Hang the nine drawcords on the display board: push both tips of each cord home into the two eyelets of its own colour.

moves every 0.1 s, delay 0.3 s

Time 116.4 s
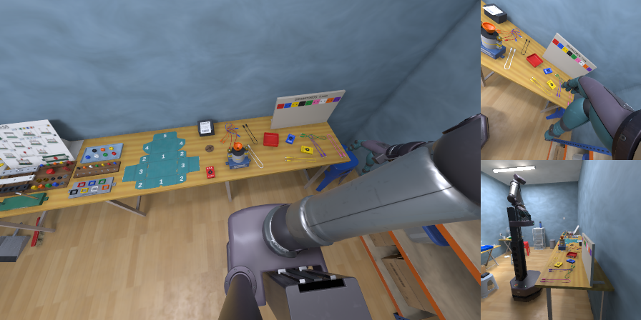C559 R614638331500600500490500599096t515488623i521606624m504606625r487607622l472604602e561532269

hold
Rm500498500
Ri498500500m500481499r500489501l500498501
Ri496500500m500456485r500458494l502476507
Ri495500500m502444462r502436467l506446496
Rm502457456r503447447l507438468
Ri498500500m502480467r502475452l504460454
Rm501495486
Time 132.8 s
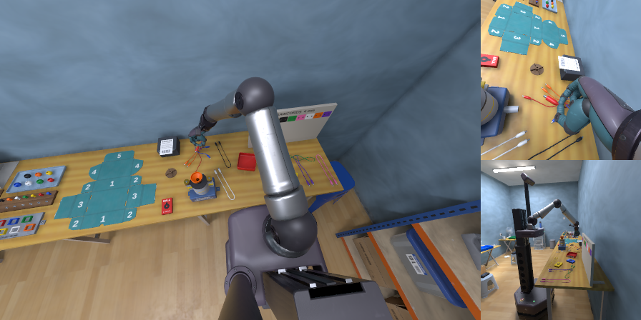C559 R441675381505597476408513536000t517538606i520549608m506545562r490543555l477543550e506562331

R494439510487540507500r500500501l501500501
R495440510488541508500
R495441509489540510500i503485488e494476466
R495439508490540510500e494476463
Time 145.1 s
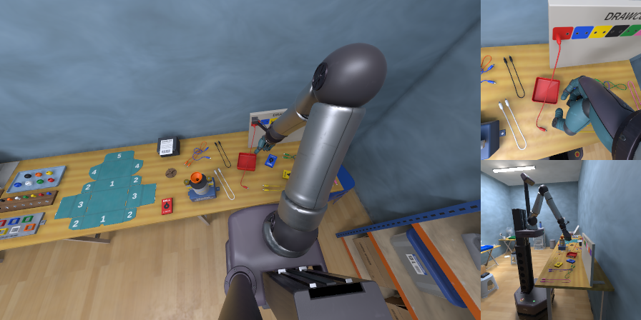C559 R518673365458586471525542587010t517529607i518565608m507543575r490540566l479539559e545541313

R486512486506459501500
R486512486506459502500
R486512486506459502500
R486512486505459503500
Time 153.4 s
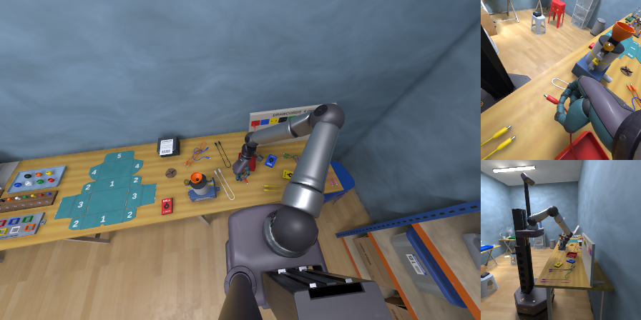C559 R504704344524593474410512459000t518540607i519552608m506545562r490543555l478542550e571590341

R513479517499542494500
R513480517499542494500
R513481518498542494500
R513482519498541494500
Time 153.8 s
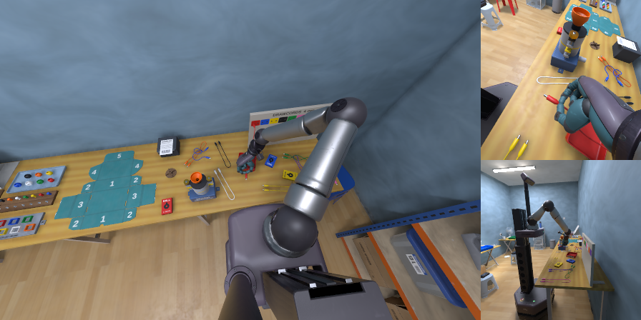C559 R507697349517592465402519503000t518540607i519552608m506545562r490543556l478542551e575579334

R514483520497541495500
R514484520496541495500
R514484520496542496500
R514484520495542496500
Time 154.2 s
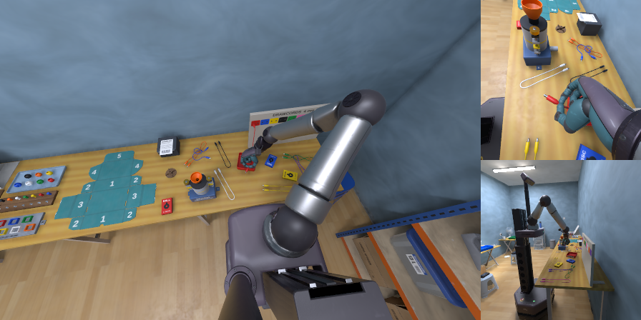C559 R511691354505591458415526546000t518540607i519552608m506545562r490543556l478542551e574569328

R514484519495542497500
R514484519495541497500
R513484519495541497500
R513484520494541498500
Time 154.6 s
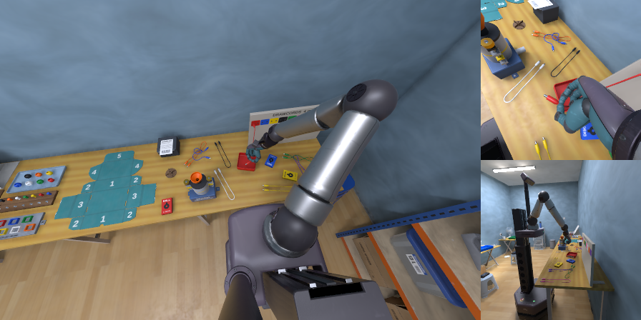C559 R514686361489589455445532577000t518540607i519552608m506545562r490543556l478542551e569560324

R513484520494542499500
R513484520494542500500
R513484520494542501500
R513485520494542501500
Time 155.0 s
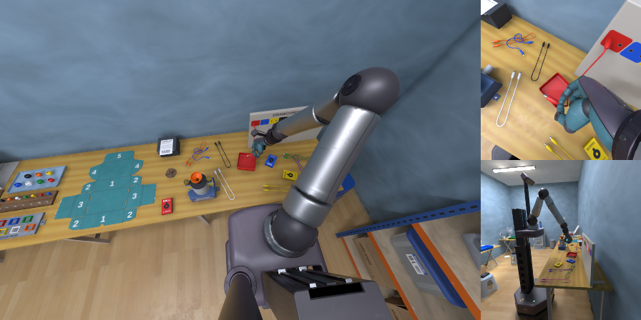C559 R518681367471586458484539591000t518540607i519552608m506545562r490543556l478542551e560552321

R512485520495542502500
R512485520495542503500
R511485520495541503500t502516489i503485489
R511485521495541504500t502516490
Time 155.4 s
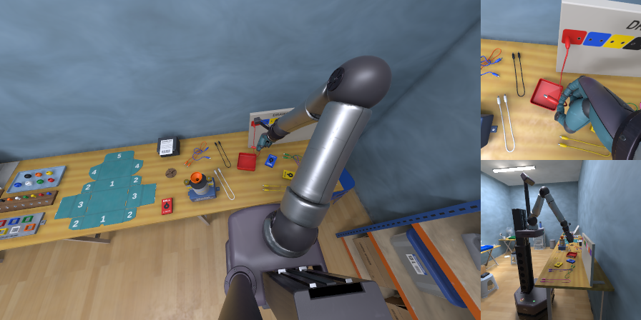C559 R521677374454583470526545586000t518540607i519552608m506545562r490543556l478542551e549546319

R509487522496541504500t502518487i504483487
R506490523497541505500t502516490i503485490
R502493522497539505500t502516489i503485489
R499495521498533504500t502516490i503485490
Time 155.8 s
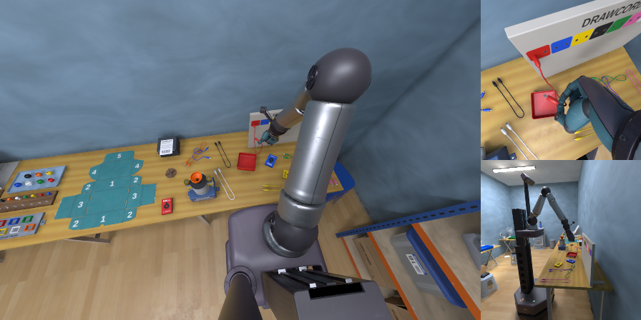C559 R524672382441580490558551563000t518540607i519552608m506545562r490543556l478542551e537544318

R498497516499526503500
R498499511499517502500
R500499507500511501500
R500500504500506501500
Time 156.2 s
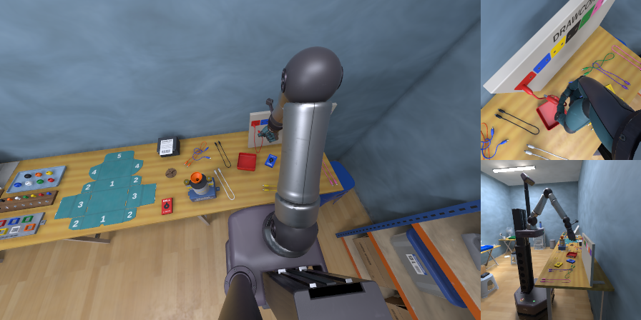C559 R525670390438577512576556534000t518540607i519552608m506545562r490543556l478542551e526545319

R500500502500504501500
hold
hold
R501499499
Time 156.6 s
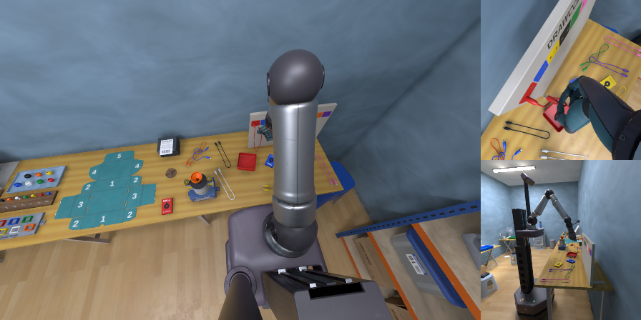C559 R525670393439576520579557524000t518539607i519552608m506545562r490543556l478542551e522546319

hold
hold
hold
hold
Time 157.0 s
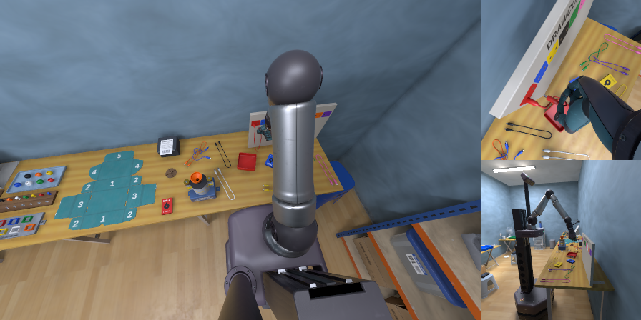C559 R524670393438576521579558523000t518539607i519552608m506545562r490543556l478542551e522546320

R501500499
hold
hold
hold
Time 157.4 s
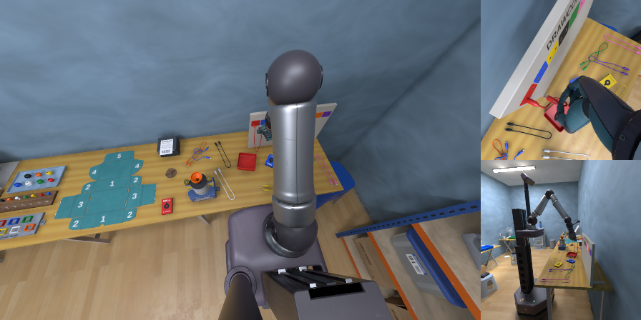C559 R525670393438576521579558523000t518539607i519552608m506545562r490543556l478542551e522546319

hold
hold
hold
hold
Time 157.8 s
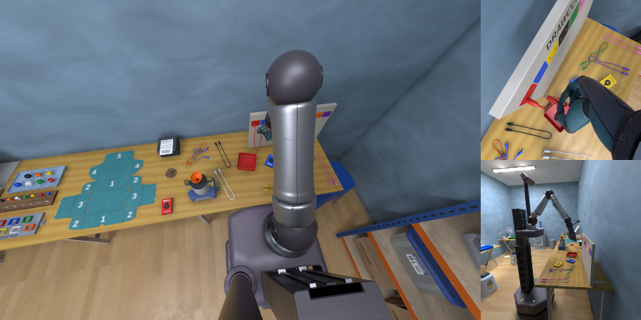C559 R525670393438576521579558523000t518539607i519552608m506545562r490543556l478542551e522546320

hold
hold
hold
hold
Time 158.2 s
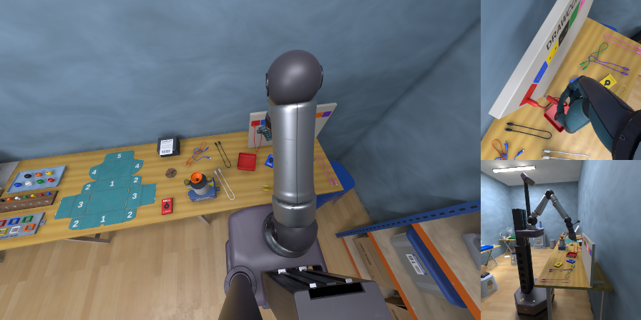C559 R525670393438576521579558523000t518539607i519552608m506545562r490543556l478542551e522546320

hold
hold
hold
hold
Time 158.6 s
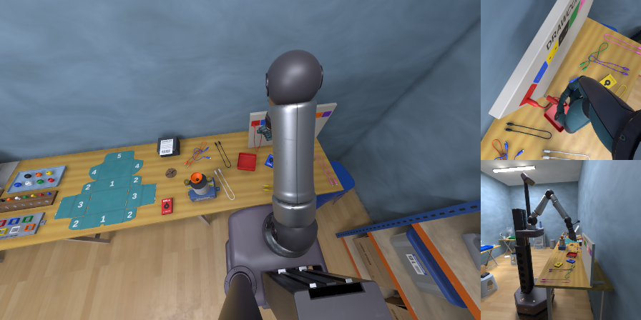C559 R525670393438576521579558523000t518539607i519552608m506545562r490543556l478542551e522546320

hold
R500499506501499500500
R500499512502499500500
R499499515
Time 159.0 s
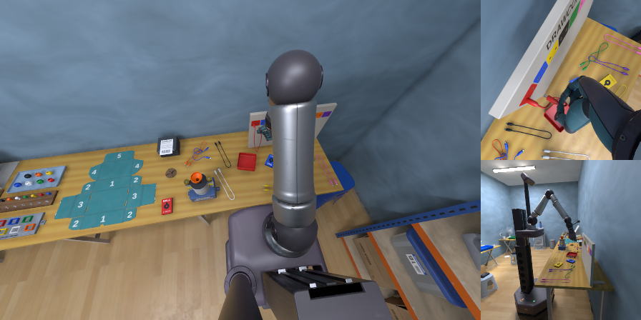C559 R525670393438576521579558523000t518539607i519552608m506545562r490543556l478542551e522546320

R499500513502499501500
R499499510
R500499508
R500499507
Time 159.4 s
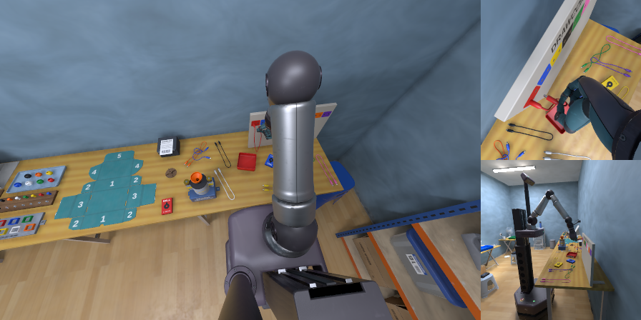C559 R524670396438576521578557524000t518539607i519552608m506545562r490543556l478542551e522547321

R500499507
R499500507499501500500
R499499508499502499500
R499498509498503499500
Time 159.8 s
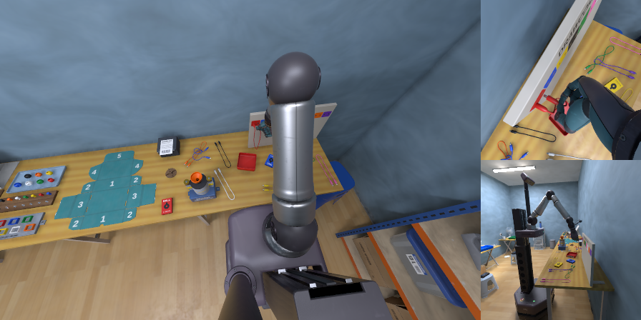C559 R524670399438575521578558525000t518539607i519552608m506545562r490543556l478542551e523548323

R498498511498503499500t503519487i504483487
R498498512498504500500t503521485i505480484
R498498513498504500500t504524482i506478481
R497498510t504526479i506476479
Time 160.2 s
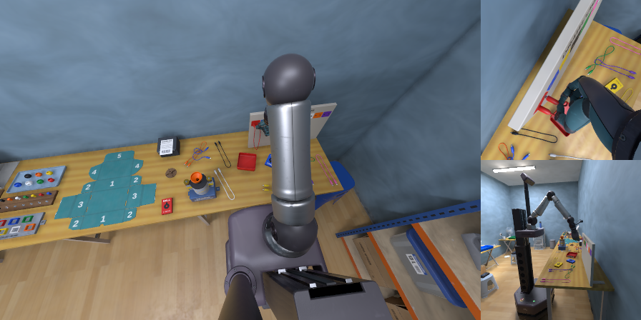C559 R523670402438576521579557523000t518539607i519552608m506545562r490543556l478542551e520550324

Rt505528476i507475476
R499498505502499500500t505529475i507474475
R501499502503497500500
R501499501
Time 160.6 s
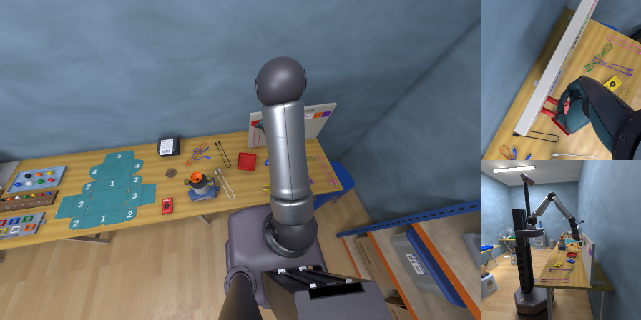C559 R523670404439577521580558518000t518540606i519551608m506545562r490543556l478542551e518551326

hold
hold
hold
hold
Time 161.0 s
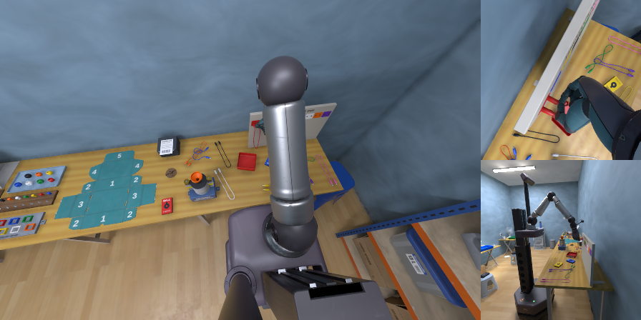C559 R523670403439576522579557521000t518541606i519551608m506545562r490543556l478542551e519550325

R501499501
Rt504522483i505480482m500500502r500499502l500499501
R501499500t501507495i501496494m500499504r500499504l501499503
R502498499t500492501i499511500m500497508r500497507l501497506
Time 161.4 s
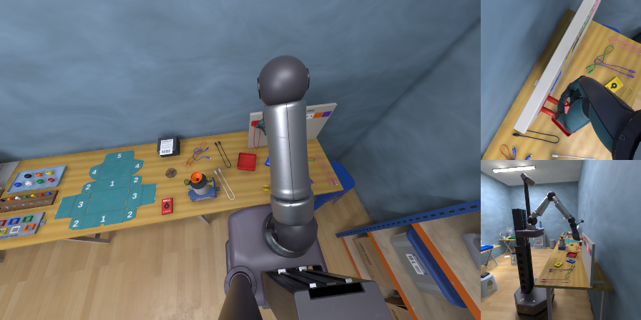C559 R523670403439576522579557521000t518541606i519551608m506545562r490543556l478542551e519550324

R505495497t500488502i499513500m500499506r500498505l500498505
R509490494t499485503i498513500m500500504r500499503l500499503
R513486485t500491501i499507501m500500502r500500502l500500502
R516483475499501500500t500498499i500501500m500500504r500500502
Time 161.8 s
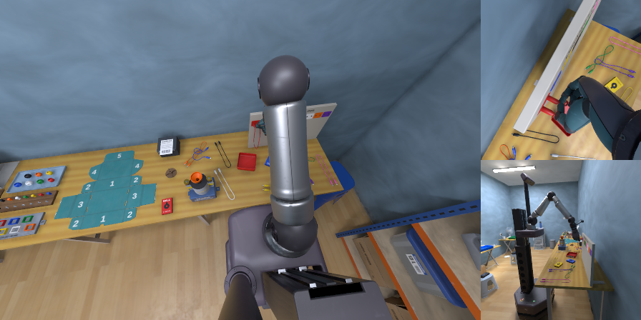C559 R523670403439576522579557522000t518538605i519557607m506543568r490541561l479540555e520550324

R519484460498503500500r500500502l500500502
R520486447497505500500t500502499r500500502
R518489445497505500500i500499500r500500502l501500502
R515491451497504499500l501500501
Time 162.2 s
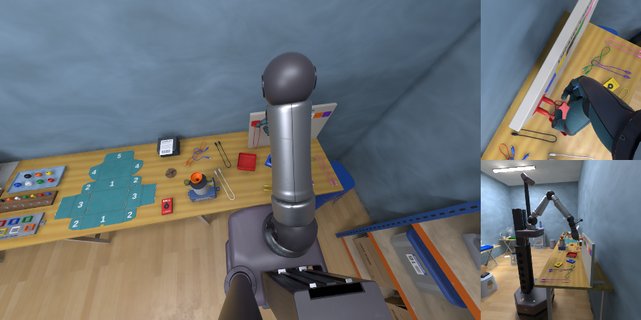C559 R527666398439576522579557521012t518528607i518566608m506543572r490540564l478539558e522545318

R510494466498503499500
R506497479
R503498489
hold
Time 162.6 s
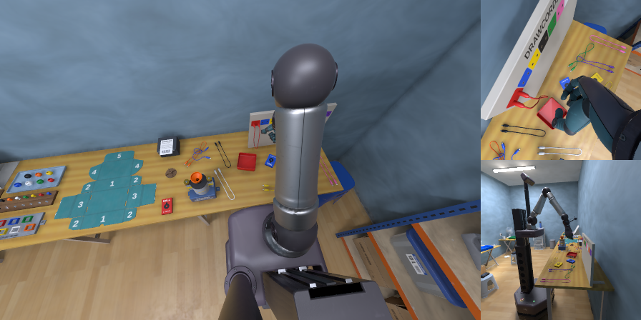C559 R532662382441577523580557515010t518529606i518565608m506543574r490540566l479539559e523539309

hold
hold
hold
B499501500
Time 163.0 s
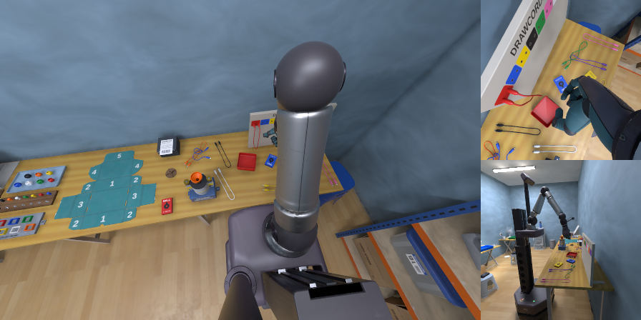C559 R533662378441578523581557514010t518529606i518565608m506543574r490540566l479539559e523538307

B497506500
B494515500
B490527500
B485538500
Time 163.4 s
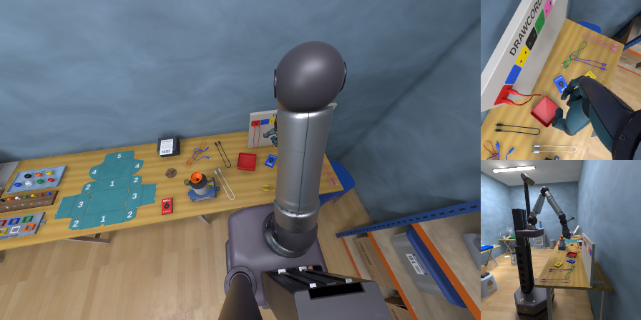C559 R533662378441578523581557514010t518529606i518565608m506543574r490540566l479539559e523538307

R497499499500500500500 B481548500
B479555500
B477560500
B475563500
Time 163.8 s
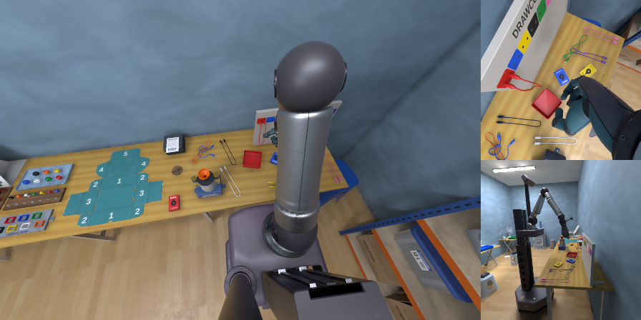C559 R533662378441578523581557514010t518529606i518565608m506543574r490540566l479539559e523537306

R500500499 B474565500
B475564500
B477560500
B479554500
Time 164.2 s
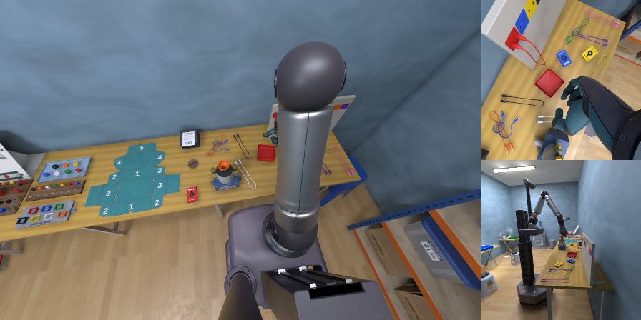C559 R533662378441578523581557514010t518529606i518565608m506543574r490540566l479539559e523538307

B482547500
B485539500
B489528500
B493517500
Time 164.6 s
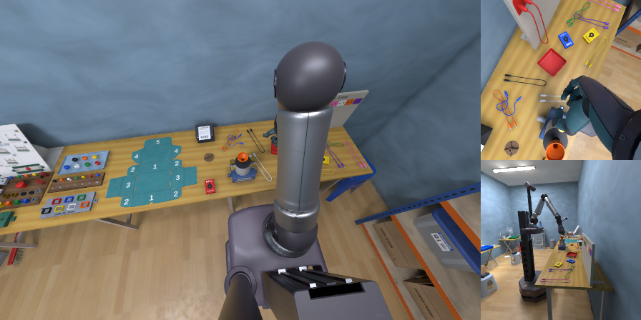C559 R534662379441578523581557514010t518529606i518565608m506543574r490540566l479539559e524538308

B498507500
B502507500
B507515500
B511528500
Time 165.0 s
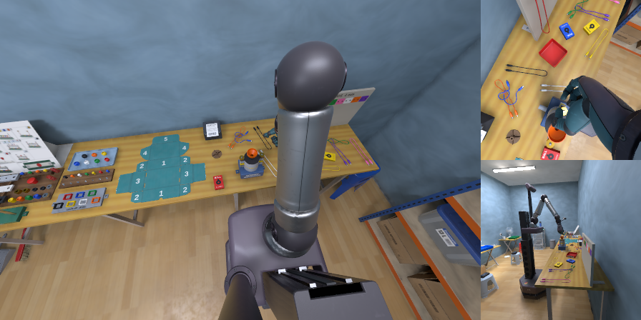C559 R534661379441578523581557514010t518529606i518565608m506543574r490540566l479539559e524538308

B516539499
B519548499
B522554499
B524559500
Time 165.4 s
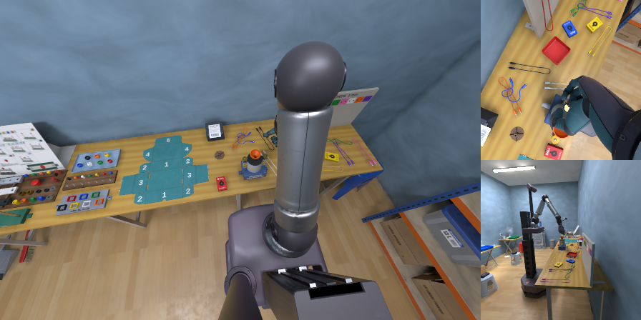C559 R533662379441577523581558514010t518529606i518565608m506543574r490540566l479539559e525538307

B525563500
B526565500
B526565499
B526563499
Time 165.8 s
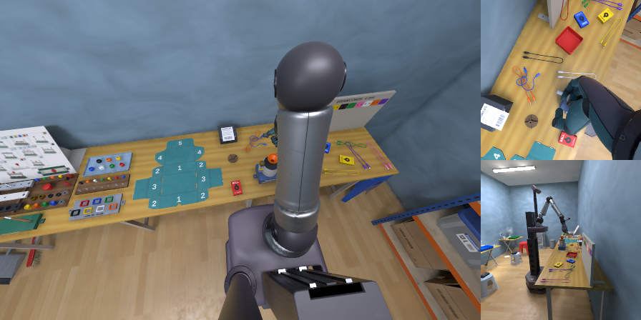C559 R533662379441577523581558514010t518529606i518565608m506543574r490540566l479539559e523538307

B525560499
B522555500
B519548500
B515539500
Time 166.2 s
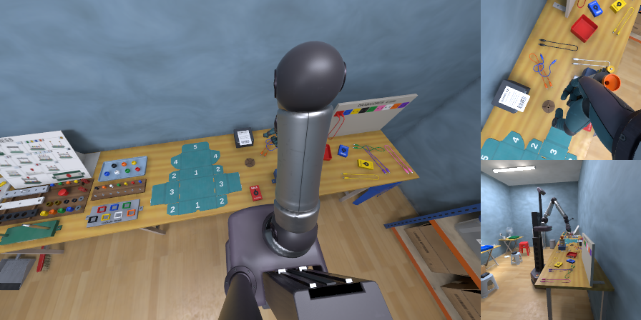C559 R533662378441578523581557514010t518529606i518565608m506543574r490540566l479539559e524538307

B512529500
B508519500
B504509500
hold
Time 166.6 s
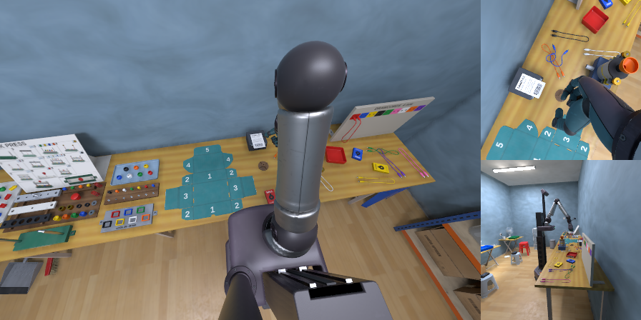C559 R534662378441578523581557514010t518529606i518565608m506543574r490540566l479539559e525537307

hold
hold
hold
hold
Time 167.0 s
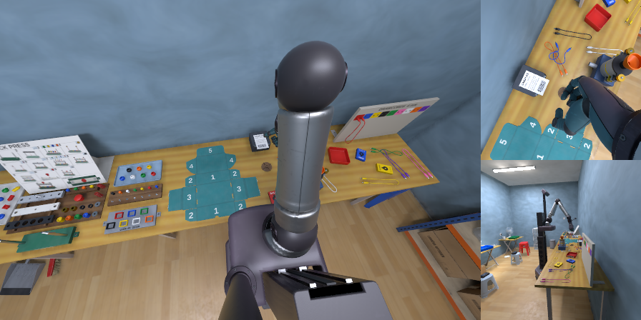C559 R534662378441577523581557514010t518529606i518565608m506543574r490540566l479539559e524538307

hold
hold
R511506505497505497500
R521514511494510493500
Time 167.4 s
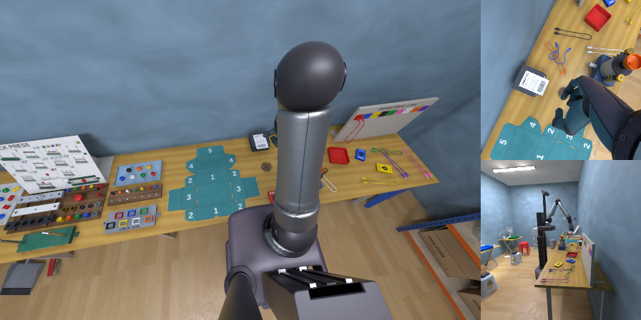C559 R533662378441578523581557514010t518529606i518565608m506543574r490540566l479539559e524538307

R534524520489516488500
R543530526486519485500
R550534530483518484500
R553536532482516484500
R554537532486516483500
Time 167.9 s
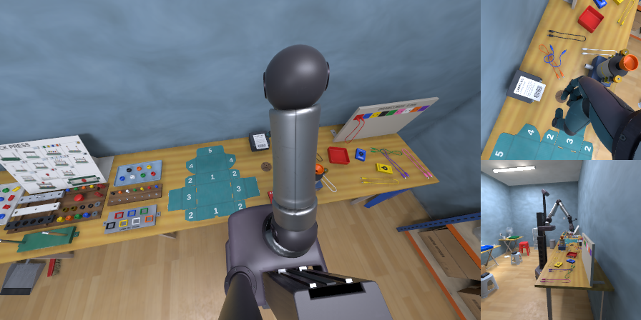C559 R540667382449583523586552501010t518529606i518565608m506543574r490540566l479539559e515545317

R554537531492516480500
R553539530500515476500
R551541529505514473500
R547546527507516474500
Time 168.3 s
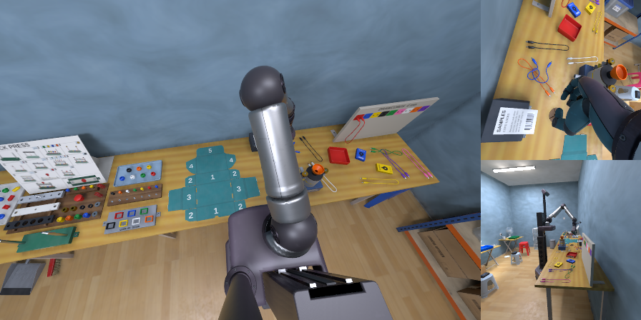C559 R557678392469594514591534476010t518529606i518565608m506543574r490540566l479539559e509566335

R543550526507519478500
R536556521508521482500
R528558516509520486500
R518552509507515490500
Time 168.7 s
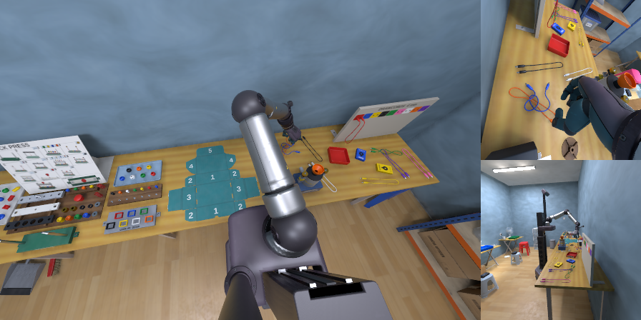C559 R574692402498598520592510461010t518529606i518565608m506543574r490540566l479539559e503592345

R509540504
R504524501
R502512499
hold
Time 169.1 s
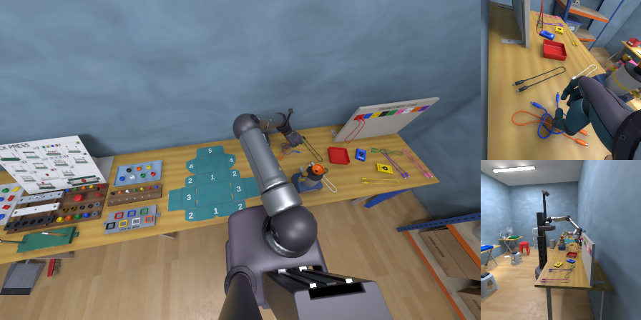C559 R584709407518595526583500444010t518529606i518565608m506543574r490540566l479539559e505615348

hold
hold
R500494498
R501488495
